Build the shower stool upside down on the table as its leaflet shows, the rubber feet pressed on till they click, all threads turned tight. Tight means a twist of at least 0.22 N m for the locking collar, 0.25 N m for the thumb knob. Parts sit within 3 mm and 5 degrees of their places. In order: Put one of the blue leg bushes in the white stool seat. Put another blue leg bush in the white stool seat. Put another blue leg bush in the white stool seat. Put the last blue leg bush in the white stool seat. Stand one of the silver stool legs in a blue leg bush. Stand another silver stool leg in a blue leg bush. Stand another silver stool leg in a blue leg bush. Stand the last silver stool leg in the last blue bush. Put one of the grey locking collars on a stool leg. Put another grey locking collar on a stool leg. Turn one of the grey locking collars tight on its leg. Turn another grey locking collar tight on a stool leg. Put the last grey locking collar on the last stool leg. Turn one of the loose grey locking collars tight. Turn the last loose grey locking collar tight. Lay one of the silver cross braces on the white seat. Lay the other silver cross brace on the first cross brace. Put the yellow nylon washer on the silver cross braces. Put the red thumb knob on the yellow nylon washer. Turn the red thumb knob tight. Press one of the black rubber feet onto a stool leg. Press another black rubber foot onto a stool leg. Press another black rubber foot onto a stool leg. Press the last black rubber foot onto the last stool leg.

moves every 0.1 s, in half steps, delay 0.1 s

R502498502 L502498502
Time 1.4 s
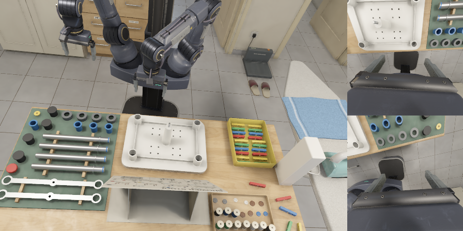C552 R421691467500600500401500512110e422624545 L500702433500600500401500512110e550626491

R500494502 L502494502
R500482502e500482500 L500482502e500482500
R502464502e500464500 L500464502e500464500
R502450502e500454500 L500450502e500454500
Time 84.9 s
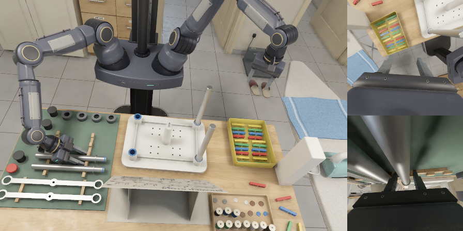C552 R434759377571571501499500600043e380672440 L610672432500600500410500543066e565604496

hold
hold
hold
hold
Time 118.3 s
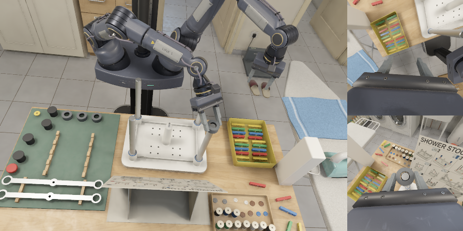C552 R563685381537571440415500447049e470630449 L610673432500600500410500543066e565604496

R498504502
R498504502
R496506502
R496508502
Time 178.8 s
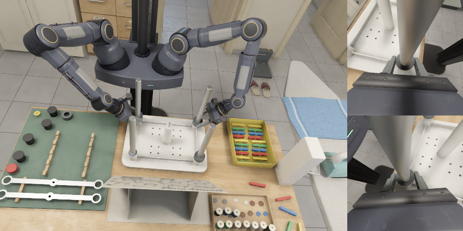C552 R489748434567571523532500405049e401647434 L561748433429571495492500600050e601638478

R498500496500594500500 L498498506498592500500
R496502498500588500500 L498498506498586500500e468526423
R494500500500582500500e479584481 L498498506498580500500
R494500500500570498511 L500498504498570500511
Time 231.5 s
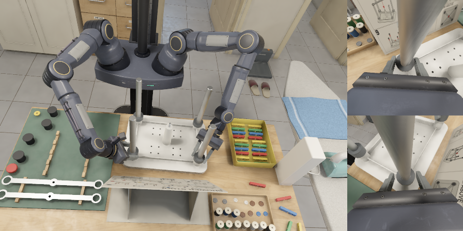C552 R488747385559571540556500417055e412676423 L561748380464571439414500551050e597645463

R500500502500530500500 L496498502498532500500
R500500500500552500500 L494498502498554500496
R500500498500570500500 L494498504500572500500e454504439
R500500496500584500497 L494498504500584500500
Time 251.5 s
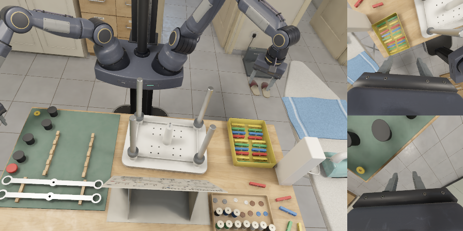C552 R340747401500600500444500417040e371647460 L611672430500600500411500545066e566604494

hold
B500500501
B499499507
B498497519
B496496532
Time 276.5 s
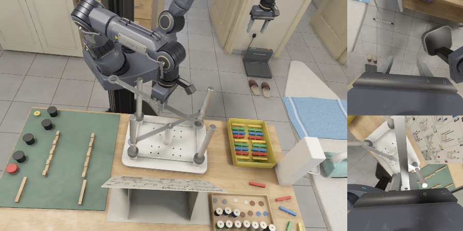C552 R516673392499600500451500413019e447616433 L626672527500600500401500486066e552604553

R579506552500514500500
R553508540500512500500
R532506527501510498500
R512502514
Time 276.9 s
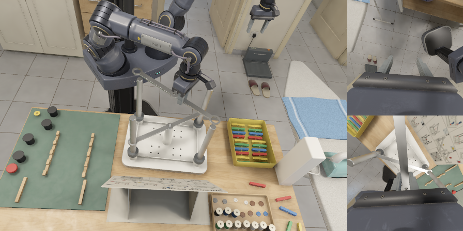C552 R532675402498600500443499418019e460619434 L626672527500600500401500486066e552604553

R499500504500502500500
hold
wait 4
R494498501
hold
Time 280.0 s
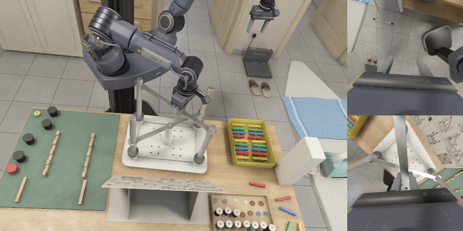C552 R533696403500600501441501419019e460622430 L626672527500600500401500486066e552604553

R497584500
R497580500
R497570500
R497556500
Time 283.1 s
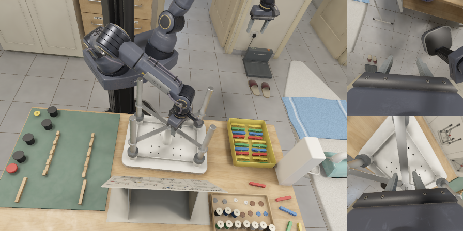C552 R533725403500600502441501419040e466631424 L626672527500600500401500486066e552604553

R415448513500530500500
R382464511500536500500
R367482507500536500500
R360496503500534500500
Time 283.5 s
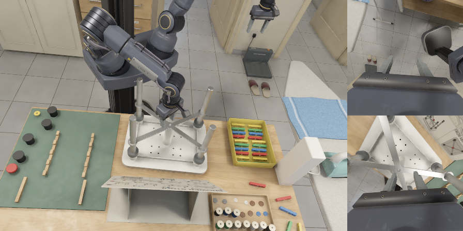C552 R518714405501600501428501431046e452620429 L626672528500600500401500486066e552604553

R361502498502530501500
R361508495502530501500
R360514493500530500500
R362518491500528500500
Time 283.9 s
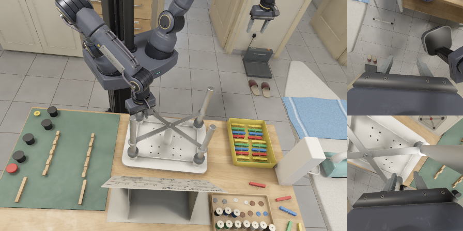C552 R489715405501600501414501449046e433612439 L626672527500600500401500486066e552604553

R360522490502526501500
R363526492500526503500
R362528494499528502500
R366530499499526502500
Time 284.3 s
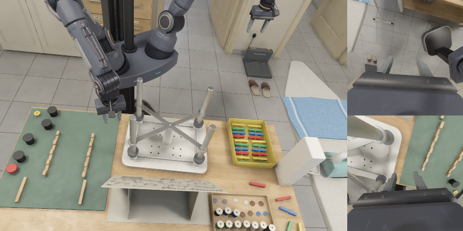C552 R460720404501600501405501468046e422608447 L625672527500600500401500486066e552604553

R366532502500526500500
R367536507500524500500
R368536513499524502500
R368538523500524503500
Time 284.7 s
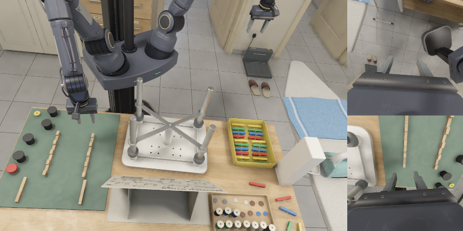C552 R432727404501600500401501486046e416608452 L625672527500600500401500486066e552604553

R371536528500524500500
R375536533500524500500
R373536542499524502500
R376536552499522502500
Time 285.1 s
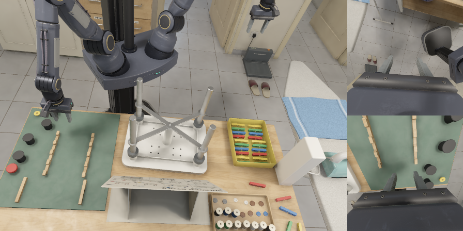C552 R405735410501600500400501504046e411610451 L625672527500600500401500486066e552604553

R378536559499522502500e454522498
R386534562500522503500e450524500
R393534565502522501500
R413532562500520500500
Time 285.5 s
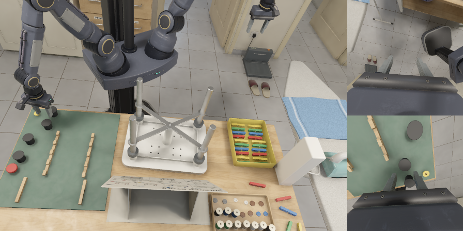C552 R380743422500600500402500520046e401614450 L625672527500600500401500486066e552604553

R432528551499518502500
R455526536499512502500
R477524520502508501500
R491514508
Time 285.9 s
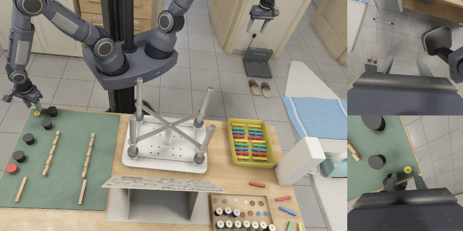C552 R365749433500600499405501533046e392619451 L625672527500600500401500486066e552604553

R498504503500502500500
hold
hold
hold
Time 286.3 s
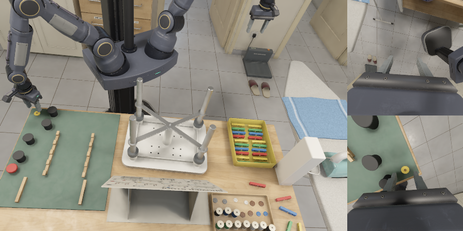C552 R364751435500600500406500535046e391621451 L625672527500600500401500486066e552604553

R500500500
R501500498
R503500500
R503500500
hold
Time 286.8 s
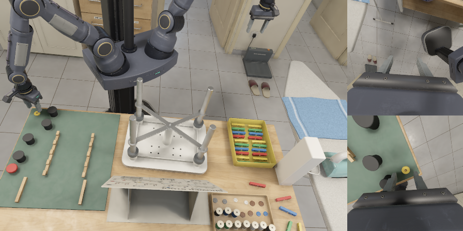C552 R365751434500600500406500535046e391621450 L625672527500600500401500486066e552604553

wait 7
R499498502
hold
hold
hold
R498516503
R498530503
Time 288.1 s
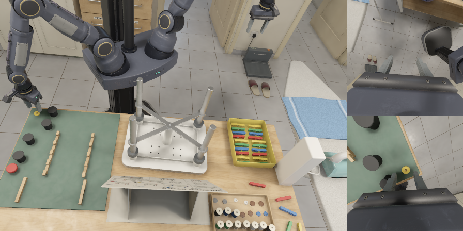C552 R365751434500600500406500535046e391621450 L625672527500600500401500486066e552604553

R498536503
R496534502
R499530502
R500524503
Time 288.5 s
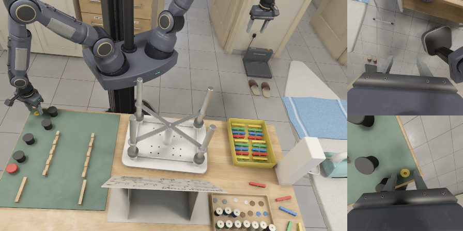C552 R364758435500600500406500535046e387626448 L625672527500600500401500486066e552604553

hold
hold
R500498500
R500500500500500500466
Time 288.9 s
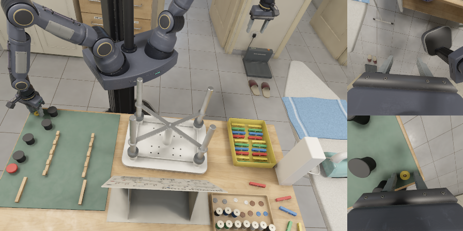C552 R364761435500600500406500535046e385628447 L625672527500600500401500486066e552604553

hold
hold
hold
hold
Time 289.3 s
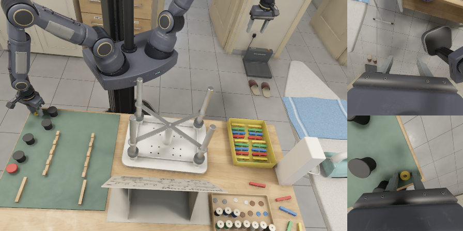C552 R364761435500600500406500535031e385628447 L625672527500600500401500486066e552604553

hold
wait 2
R499470502
R505442496500498500500
R534430471500486500500
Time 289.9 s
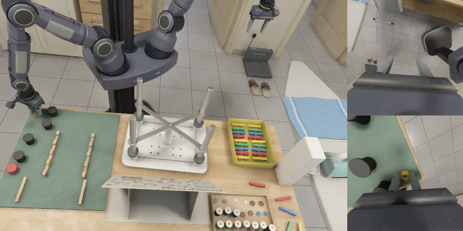C552 R364759434500600500406500535027e386627447 L625672527500600500401500486066e552604553

R566438442500474500500
R593444427500470500500
R606452429500474500500
R615456437500474500500
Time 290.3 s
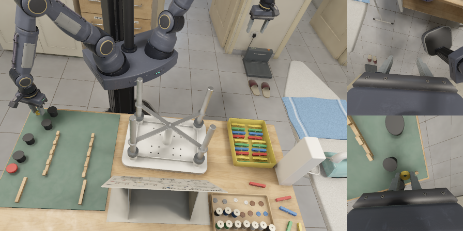C552 R376746424500600500402500520027e399616448 L625672527500600500401500486066e552604553

R620458443500474500500
R626460452501476498500
R627460461500476497500
R628462469500476497500
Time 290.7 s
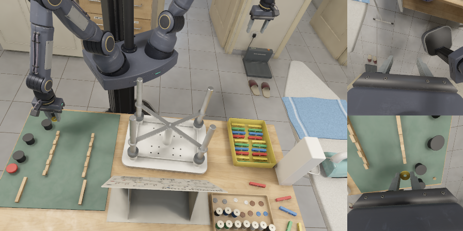C552 R401737411499600500400499502027e410611449 L625672527500600500401500486066e552604553

R632462477500476500500
R630464483500476500500
R635464487498476499500
R635464494500476497500
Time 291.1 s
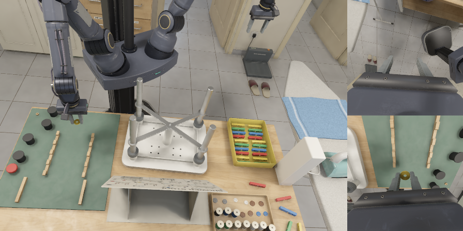C552 R428729405499600500401499485027e416608450 L625672527500600500401500486066e552604553

R636466499501476498500e524504481
R636468502501476498500
R635470504501478498500
R637470508500476497500
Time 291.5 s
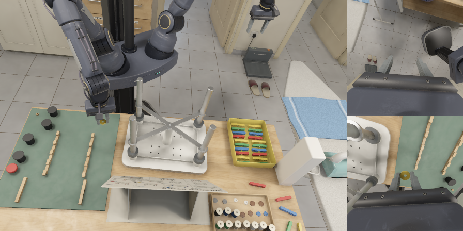C552 R457722403500600500405500468027e422608447 L626672527500600500401500486066e552604553

R634472511498476499500
R634474511498476499500
R636476512500474500500
R637478511501474498500
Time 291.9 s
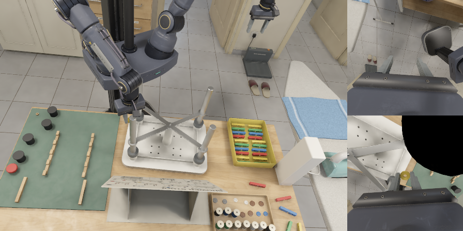C552 R486716405500600500412500452027e433611440 L626672527500600500401500486066e552604553

R633482510501474498500
R622488507500474497500
R612494504498474499500
R586504499498478499500
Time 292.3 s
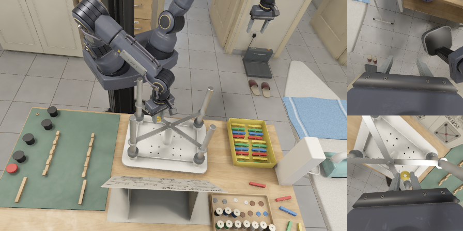C552 R514712406500600501423500436027e450617433 L626672527500600500401500486066e552604553

R564512498500480500500
R530522497500486500500e527528480
R508528499
R498520499500498497500
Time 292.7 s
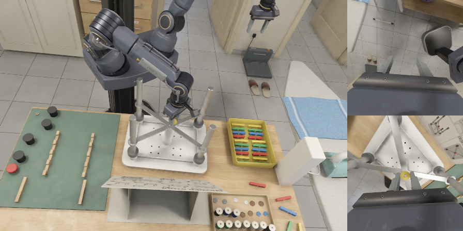C552 R529715405499600501433500426027e461624429 L626672527500600500401500486066e552604553

hold
hold
hold
hold
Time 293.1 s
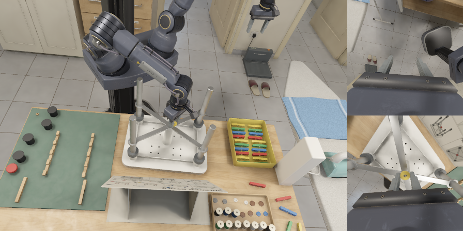C552 R529718405500600500434500425027e462625428 L626672527500600500401500486066e552604553

hold
hold
R494498501
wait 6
R488502509
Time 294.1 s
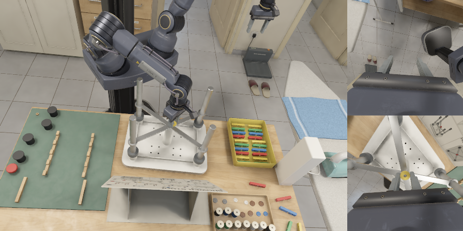C552 R528718405500600500434500425027e461625428 L626672527500600500401500486066e552604553

R480504517
R481506516
R487508510
R494508505
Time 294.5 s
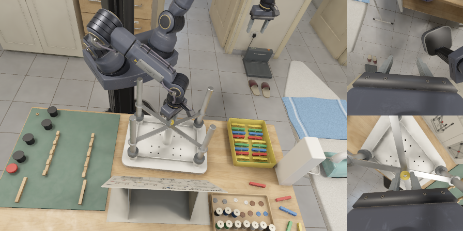C552 R526719408500600500434500425027e459623429 L626672527500600500401500486066e552604553

hold
R499502502
R499504502
hold
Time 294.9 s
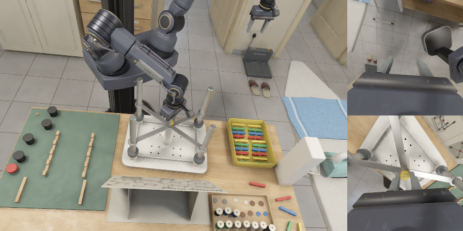C552 R525720408500600500434500425027e460623429 L626672527500600500401500486066e552604553

R497500500498500499500
R497500500
hold
R497504500
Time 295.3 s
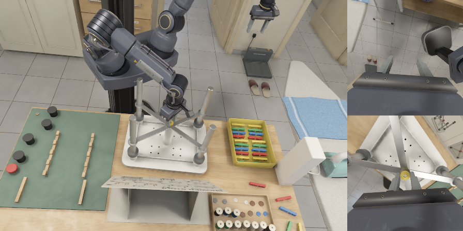C552 R525721408501600500434500425027e460623429 L626672527500600500401500486066e552604553

R497504500
R497506500
R497504500
R497502500
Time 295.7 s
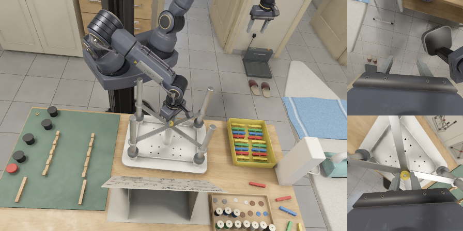C552 R525722408501600500434500425027e460624428 L626672527500600500401500486066e552604553

hold
hold
R497506500
R497512500
hold
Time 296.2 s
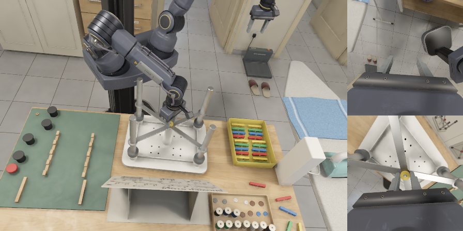C552 R525723408501600500434500425027e460624428 L626672527500600500401500486066e552604553

hold
hold
R499498502500500500519
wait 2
R497500500
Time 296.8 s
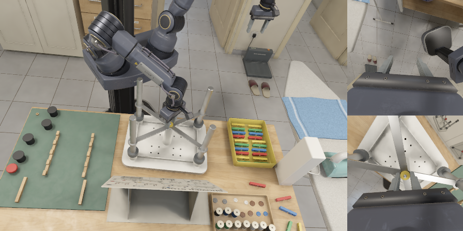C552 R525724408500600500434500425027e461624428 L626672527500600500401500486066e552604553

hold
hold
hold
hold
R497470500
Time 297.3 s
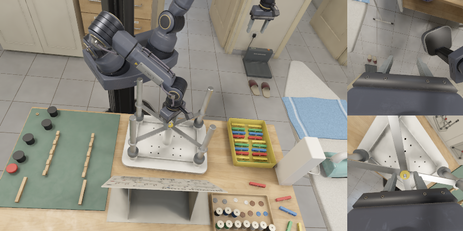C552 R525724408500600500434500425046e461624428 L626672527500600500401500486066e552604553

R490442500500502500514
R447440498498510499500
R399456494497518500500
R368478486496522499500
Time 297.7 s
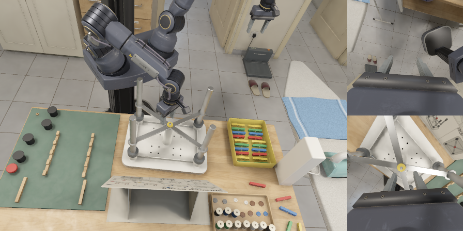C552 R519714408501600499430500428046e455620431 L626672527500600500401500486066e552604553

R360496480496522499500
R358510476493520500500
R360518473492520501500
R361522468490520503500
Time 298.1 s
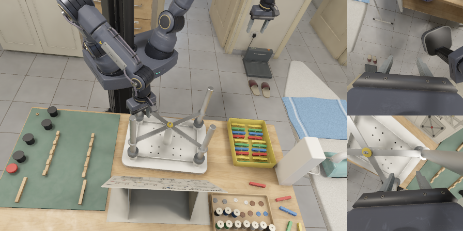C552 R490714404501600494420497440060e436611439 L625672527500600500401500486066e552604553

R364526465492520504500
R363532462492522504500
R366534462492522504500
R366536459494522505500
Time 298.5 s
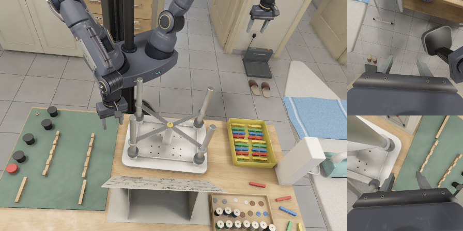C552 R461720397497599488412492453060e425608445 L625672527500600500401500486066e552604553

R367536457495520506500
R369538454498520506500
R369540454499520504500e472526471
R370540453502518501500
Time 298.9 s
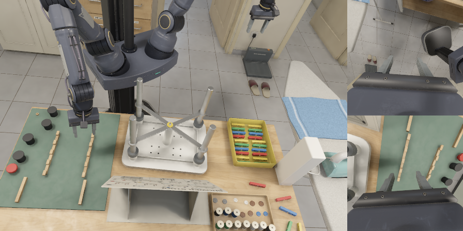C552 R433729388492599487406488467060e420610444 L626672527500600500401500486066e552604553

R372538454503516500500
R373538449504514498500
R377536450506512495500
R376536449508510493500
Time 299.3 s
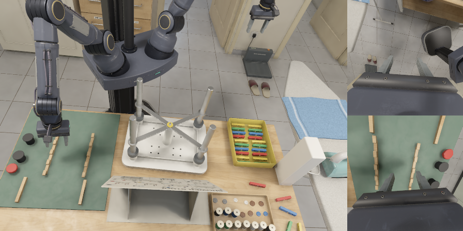C552 R406737378492599491403490478060e412618436 L625672527500600500401500486066e552605553

R378534449508508493500
R381530448508508493500
R384528448506510492500
R402524454505510494500
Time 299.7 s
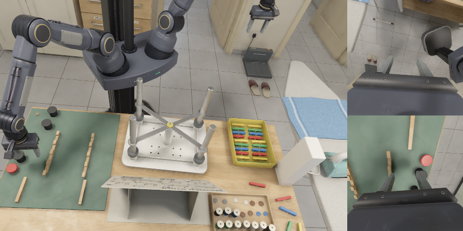C552 R380744367497600498401497484060e400633427 L625672527500600500401500486066e552605553

R420522463502510497500
R446522475501510498500
R470522487500508500500
R488514496
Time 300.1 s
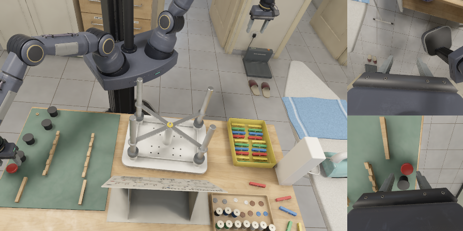C552 R366750360501600501400501491060e393649422 L625672527500600500401500486066e552605553

hold
L500500503
hold
hold
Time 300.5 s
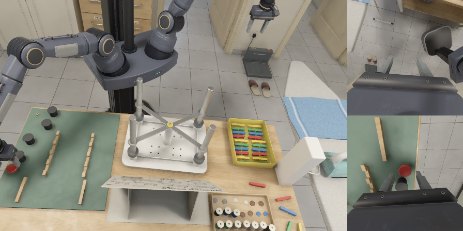C552 R365751360500600501400500492060e392652421 L625672527500600500401500486066e552605553

hold
R502496501
R504496501
hold
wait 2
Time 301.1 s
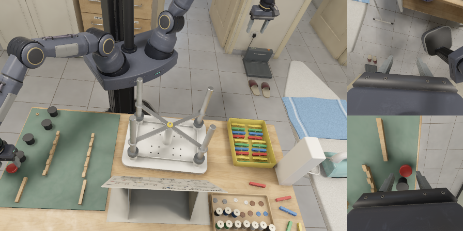C552 R365751360500600500400500491060e393651421 L625672527500600500401500486066e552605553

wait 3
R499514502
R496528502
R496534502
R499530502
